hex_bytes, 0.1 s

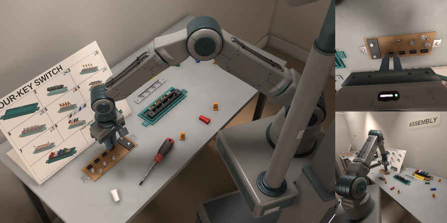R -188 1044 782, 0 100 0, -66 0 -75, 11. Base. Camera 1076, 0 75 67, 100 -1 0

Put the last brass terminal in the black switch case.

8037FD7D9800800800FFF800800800
